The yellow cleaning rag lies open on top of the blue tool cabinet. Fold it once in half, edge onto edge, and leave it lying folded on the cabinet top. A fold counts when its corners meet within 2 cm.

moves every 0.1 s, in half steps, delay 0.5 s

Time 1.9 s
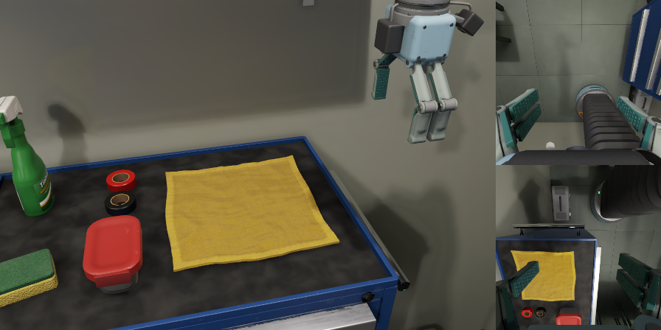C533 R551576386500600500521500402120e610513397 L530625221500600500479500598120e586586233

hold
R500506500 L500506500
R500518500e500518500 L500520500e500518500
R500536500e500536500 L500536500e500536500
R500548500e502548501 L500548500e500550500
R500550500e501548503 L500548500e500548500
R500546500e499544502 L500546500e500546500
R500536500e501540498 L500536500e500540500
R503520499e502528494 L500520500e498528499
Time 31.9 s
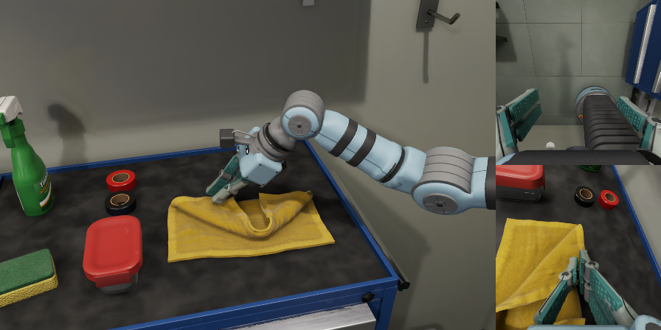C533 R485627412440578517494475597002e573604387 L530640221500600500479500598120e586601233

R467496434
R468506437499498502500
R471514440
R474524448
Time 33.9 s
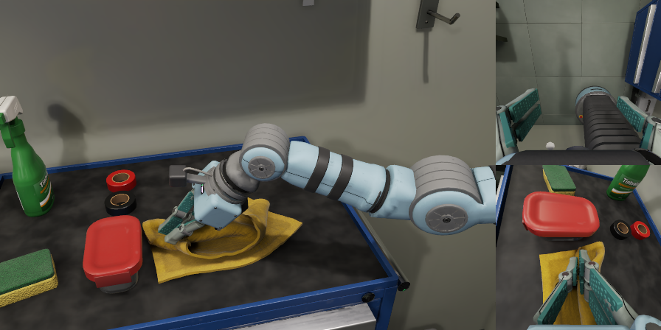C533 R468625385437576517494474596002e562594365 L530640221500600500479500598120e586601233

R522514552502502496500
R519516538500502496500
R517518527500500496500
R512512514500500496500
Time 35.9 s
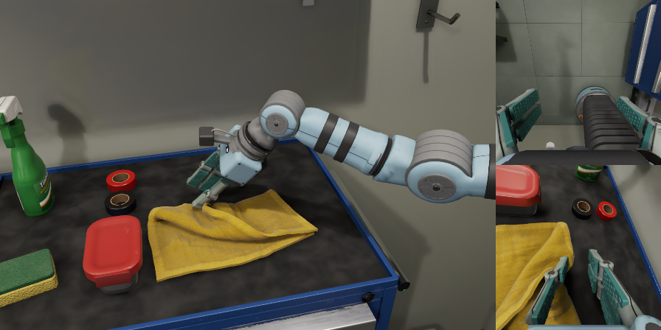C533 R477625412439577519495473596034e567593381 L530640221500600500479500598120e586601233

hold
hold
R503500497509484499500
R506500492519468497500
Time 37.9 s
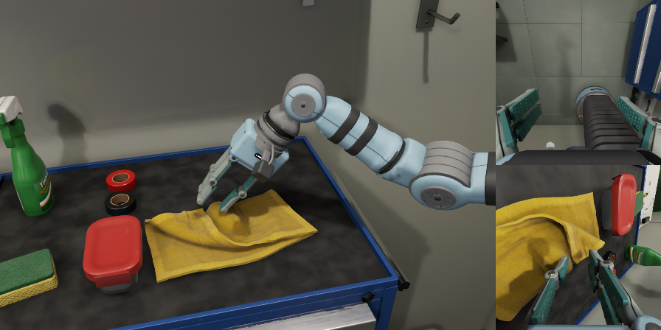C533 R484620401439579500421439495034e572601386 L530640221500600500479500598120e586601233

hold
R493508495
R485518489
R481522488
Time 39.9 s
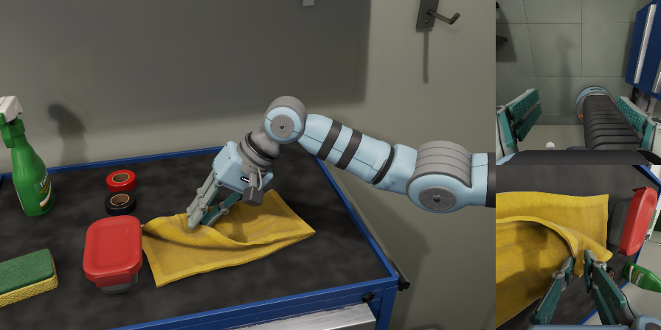C533 R478628397440580498422441480016e568597381 L530640221500600500479500598120e586601233

hold
hold
hold
hold
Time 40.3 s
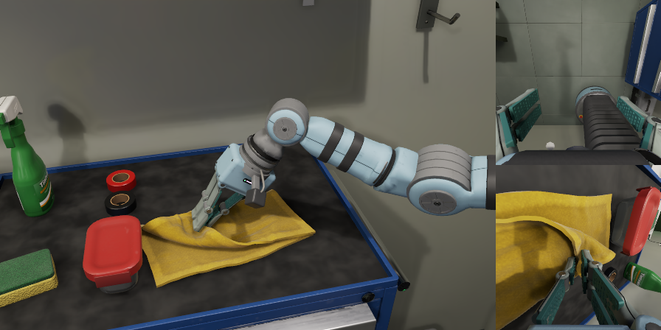C533 R479629397440580498422441480009e569599381 L530640221500600500479500598120e586601233

hold
R501498498
R502490496
R502480494
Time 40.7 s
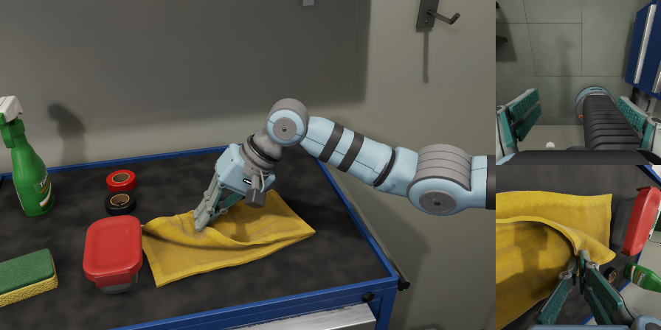C533 R479629397440580498422441480002e569599381 L530640221500600500479500598120e586601233

R503474493
R502474490
R501482492
hold
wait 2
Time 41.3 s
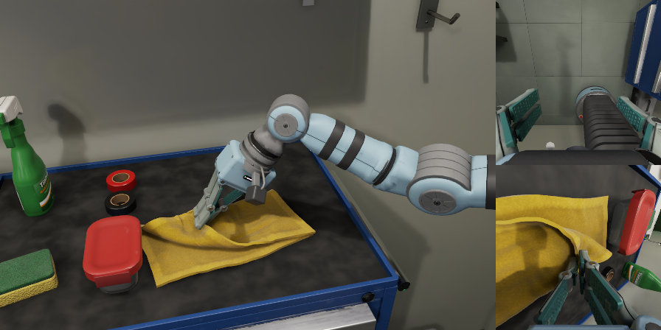C533 R479627397440580498422441480002e569599381 L530640221500600500479500598120e586601233

R501488498509488499500
R499474493520476498500
R497470486530468495500
R496472479537462494500
R492478473539458495500
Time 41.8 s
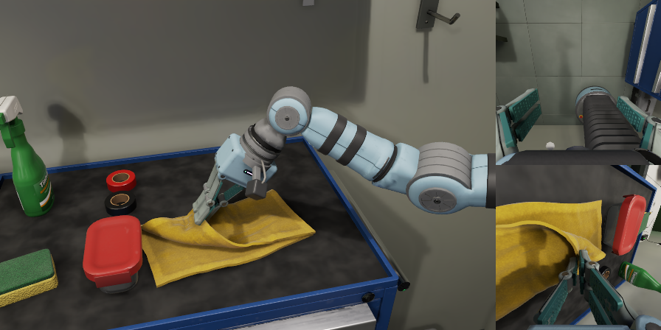C533 R479624395440580498422441480002e568598381 L530640221500600500479500598120e586601233

R491482470540458493500
R490488466540458493500
R490494461539456495500
R489498459539456495500
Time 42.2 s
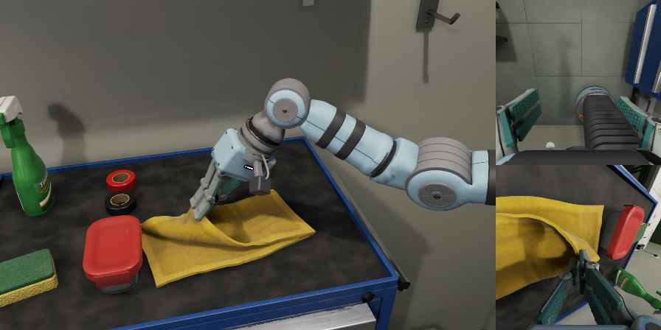C533 R479620394442581500425446461002e566594379 L530640221500600500479500598120e586601233

R489504459539456495500
R491510459539456495500
R492516462539458495500
R491520464541458495500
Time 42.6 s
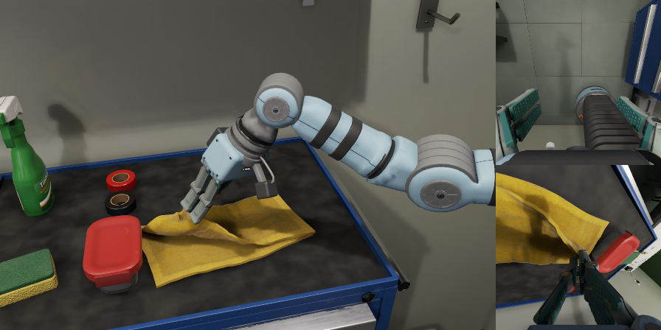C533 R477616388445583506441466426002e563590372 L530640221500600500479500598120e586601233

R492524466539458495500
R494528472533464494500
R495530476526472495500
R496532483516480498500
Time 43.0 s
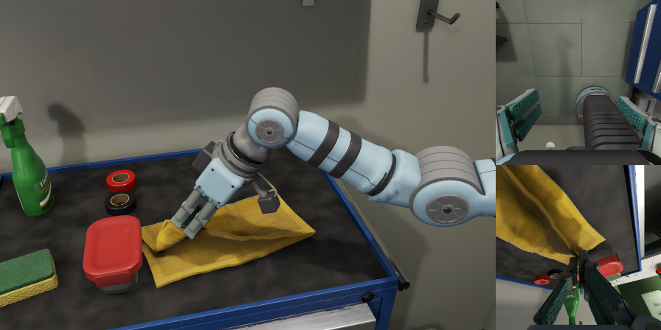C533 R474617379445583512468493405002e561591365 L530640221500600500479500598120e586601233

R498530490512488498500
R500520496
R501506498502498501500
hold
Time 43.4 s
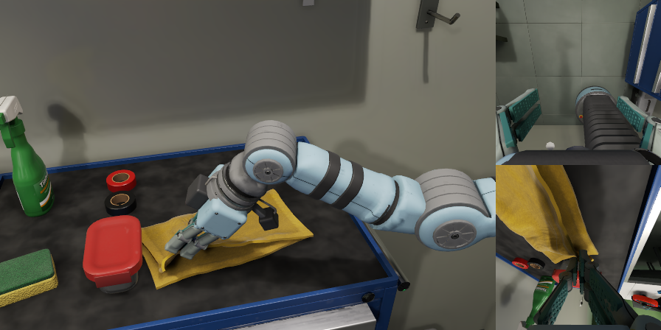C533 R473622372444581519498521402002e561596358 L530640221500600500479500598120e586601233

hold
hold
hold
R498500504499500502514
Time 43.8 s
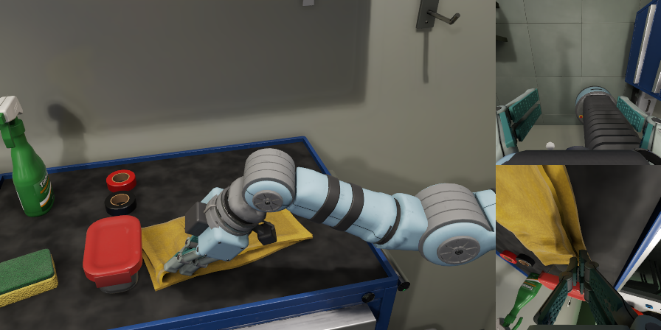C533 R472628369444580521508530405002e562599356 L530640221500600500479500598120e586601233

R498500506500500504526
R498500506
R500496504503500503515
R510488498502500501500
R518478488501500498510
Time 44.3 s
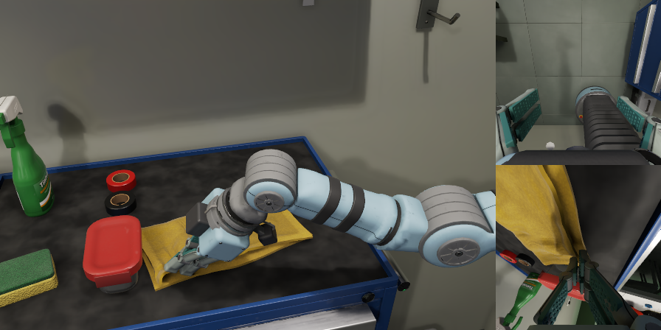C533 R472628369443580521508530405002e562600357 L530640221500600500479500598120e586601233

R524468478500502496500
R530458469500502494518
R535448452
R535444437498500495518
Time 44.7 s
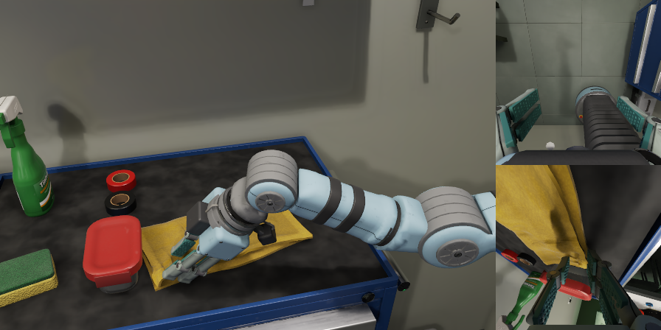C533 R472628371441578521507531405034e563601357 L530640221500600500479500598120e586601233

R534448429497500497500
R529458434496498498500
R522470446
R516480461498498499500
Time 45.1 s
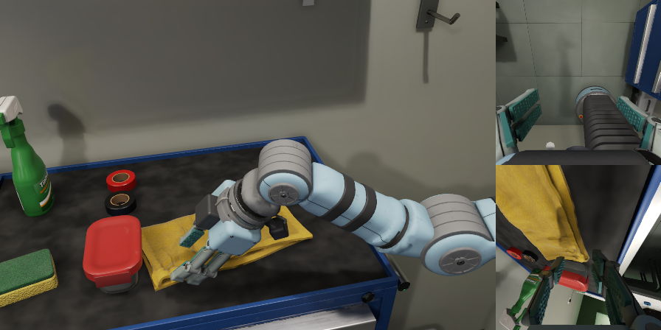C533 R477621366443579522507531405052e563603355 L530640221500600500479500598120e586601233

R508490480
R502498494
hold
hold
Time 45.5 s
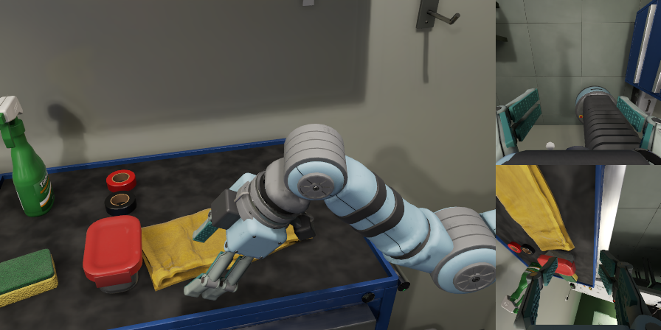C533 R484610353444580520508530405070e563602347 L530640221500600500479500598120e586600233

R514500514491498501500
R528502531481494503500
R544506551476490505500
R554512563479488504500
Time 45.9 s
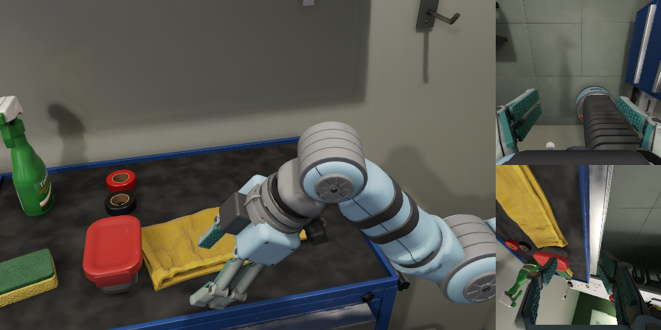C533 R486608348444580519509529405070e563601343 L530640221500600500479500598120e586601233

R564520574483486504500
R571524579488486502500
R574526578494490493500
R574528578498494484500
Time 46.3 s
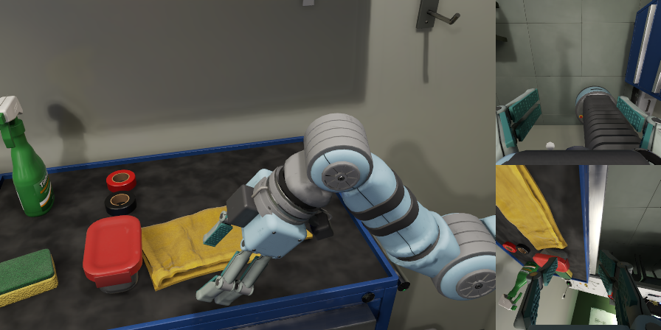C533 R488608350442581513511523403070e564604349 L530640220500600500479500598120e586601233

R567528573498498478500
R558526565497502477500
R546522551497504477500
R534516538495504481500
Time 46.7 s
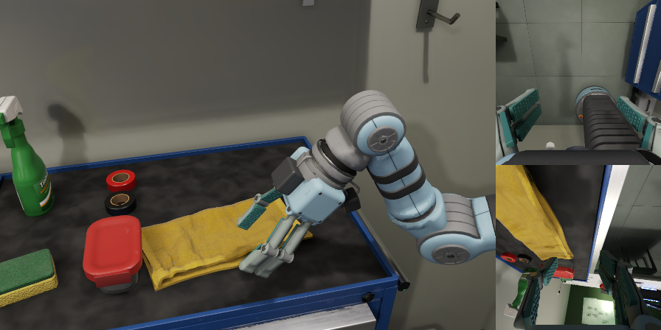C533 R501612365438579498519512403070e572614374 L530640221500600500479500598120e586600233

R519508521496502488500
hold
hold
hold
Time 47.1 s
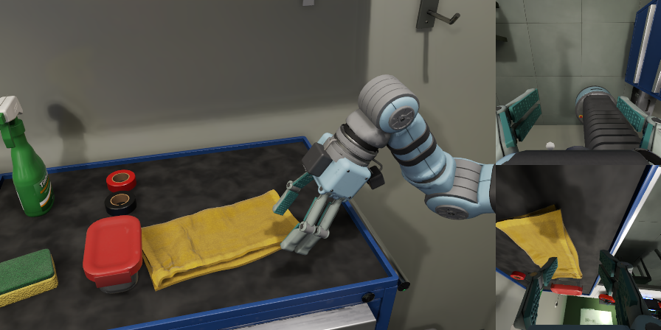C533 R515617380448585495522508403070e584612396 L530640221500600500479500598120e586600233

R504486491498500504526
R506470481495498507540
R508452471491496511540
R511438463489494515536
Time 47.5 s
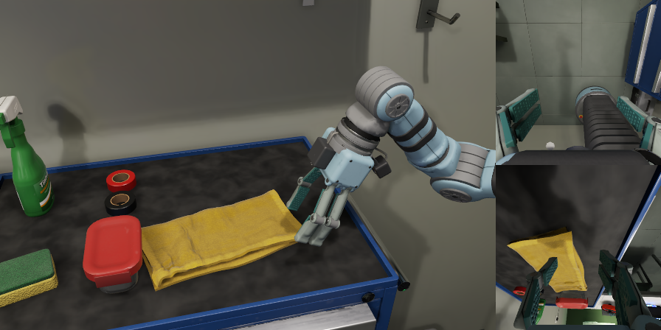C533 R520619385456589494521503402070e587609401 L530640221500600500479500598120e586601233

R512434460489492515500
R511434459489492515500
R507450468490494513500
R505468478491498507500
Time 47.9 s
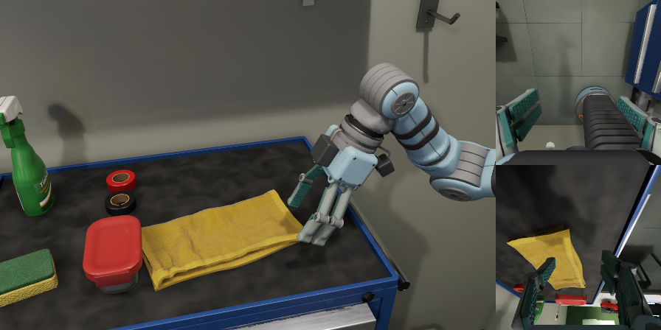C533 R520617383454588492521502402084e587609401 L530640221500600500479500598120e586601233

R503482488494498504500
hold
hold
hold
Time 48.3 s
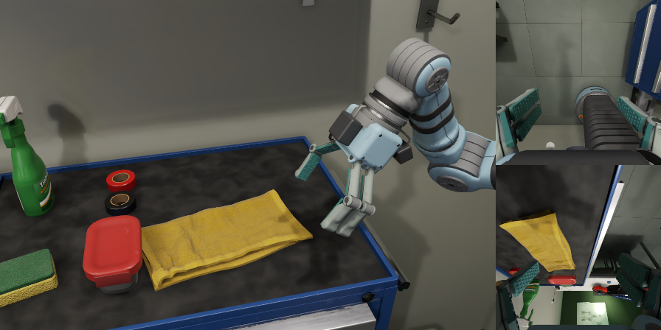C533 R523603375445582484526498403120e585604402 L530640221500600500479500598120e586601233

R500500500
hold
hold
hold
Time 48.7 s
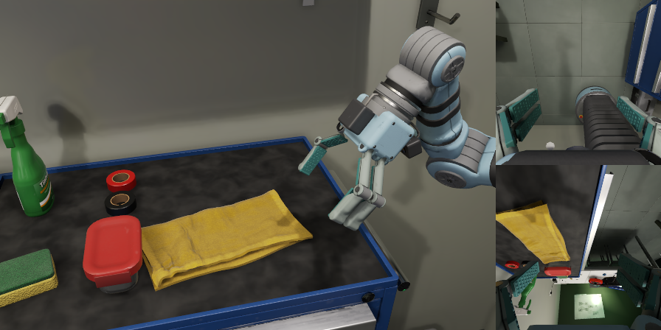C533 R523599372442579480527496404120e585603402 L530640221500600500479500598120e586601233

hold
hold
hold
hold
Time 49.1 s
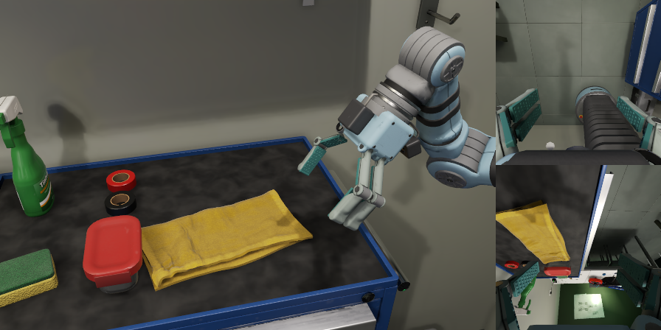C533 R523599372442579480527495404120e585603402 L530640221500600500479500598120e586601233

hold
hold
hold
hold
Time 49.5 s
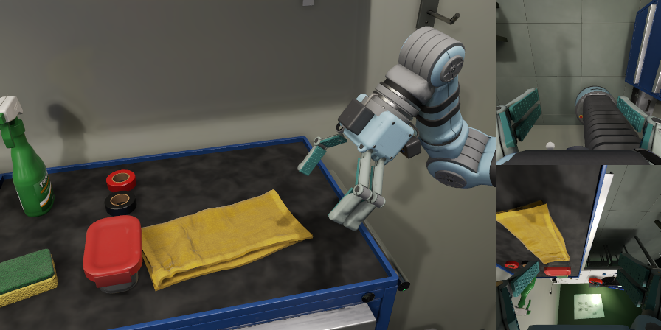C533 R523599372442579480527495404120e585603402 L530640221500600500479500598120e586601233

done
